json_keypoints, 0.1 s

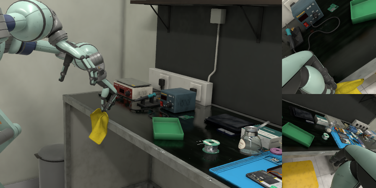R 482 15 227, 0 0 -100, 100 0 0, 96, tips 15 -12 123, 21 106 124, 4 106 125, -13 107 122. L 485 325 39, -19 -18 -96, -68 -68 27, 0, tips 14 -40 125, 23 -45 124, 6 -53 125, -10 -43 56. Camera 911 -1066 460, -18 95 -23, 98 20 4
{"right": {"points": [482.2, 15.0, 346.8, 424.3, 14.8, 226.7, 540.3, 14.9, 226.8], "thumb": [14.9, -12.0, 123.1], "index": [21.1, 105.6, 124.2], "middle": [3.9, 106.3, 125.3], "ring": [-12.6, 106.7, 121.6]}, "left": {"points": [508.1, 346.6, 154.9, 478.0, 318.0, 41.8, 491.7, 331.6, 36.5], "thumb": [13.7, -39.8, 125.4], "index": [22.6, -44.7, 123.7], "middle": [6.1, -53.2, 125.5], "ring": [-10.0, -42.8, 55.7]}}

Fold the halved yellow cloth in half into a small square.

{"right": {"points": [482.0, 15.1, 346.8, 424.1, 15.0, 226.8, 540.1, 15.1, 226.9]}, "left": {"points": [523.8, 362.2, 153.0, 494.0, 333.7, 39.9, 507.7, 347.4, 34.6], "thumb": [16.6, -58.8, 118.7], "index": [21.9, -41.8, 122.4], "middle": [5.7, -45.7, 122.1], "ring": [-10.0, -42.3, 55.7]}}
